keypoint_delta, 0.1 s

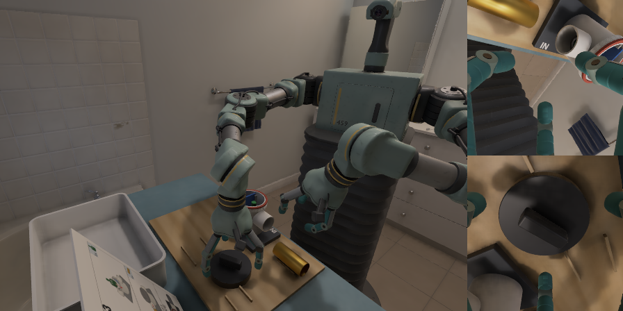R 5 467 460, 0 100 0, -95 0 32, 120, tips 0 -68 147, 59 34 147, -59 34 147. L 168 366 507, -30 86 40, -95 -25 -18, 66, tips 0 41 147, 35 -21 147, -35 -20 147. Base. Camera 525, 1 40 92, 100 -3 0

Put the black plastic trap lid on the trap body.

R501531500495499502504499499t500500500i500500500m500500500 L500500500496499499504501500t500500500i499500500m501500500 B500500500
